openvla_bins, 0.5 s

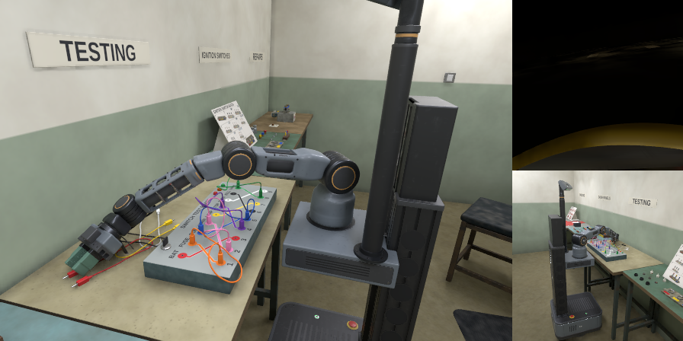R -458 244 801, -52 69 -49, 81 22 -54, 27. Base. Camera 532, 2 -94 -34

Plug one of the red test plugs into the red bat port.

129 121 126 129 127 127 0 128 128 128
